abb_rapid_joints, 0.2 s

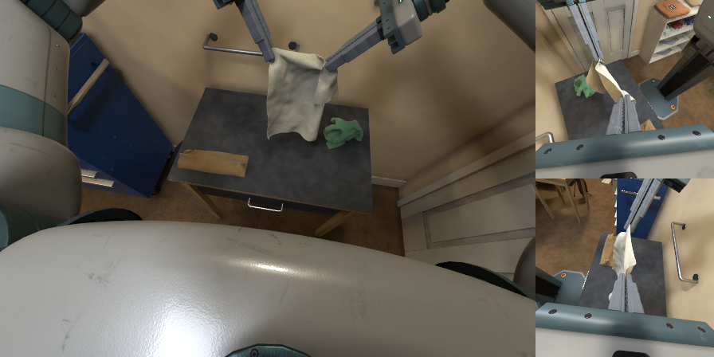R joints 81 44 -67 108 108 -71 -27, 580 -74 1155, 0 67 -75, 100 -1 0, 3. L joints 90 35 -77 89 126 -87 -52, 578 76 1165, -34 -53 -78, -92 37 15, 2. Torso joints 770. Base. Camera 116 9 1472, 41 6 -91, 15 -99 0
T_ROB_R: MoveAbsJ [81.1,44.0,-66.9,108.0,107.6,-70.5,-27.4], vmax, fine, tool0;
T_ROB_R: g_MoveTo 2.5;
T_ROB_L: MoveAbsJ [90.0,34.8,-76.9,88.6,125.6,-87.3,-52.0], vmax, fine, tool0;
T_ROB_L: g_MoveTo 2.0;
Set_torso [770.1];
Set_base [0.0,0.0,0.0];

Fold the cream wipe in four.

T_ROB_R: MoveAbsJ [76.6,45.7,-66.3,108.5,109.4,-63.9,-31.8], vmax, fine, tool0;
T_ROB_R: g_MoveTo 3.2;
T_ROB_L: MoveAbsJ [95.4,34.1,-79.2,91.2,122.3,-87.9,-43.8], vmax, fine, tool0;
T_ROB_L: g_MoveTo 3.0;
Set_torso [768.1];
Set_base [-0.2,0.0,0.0];
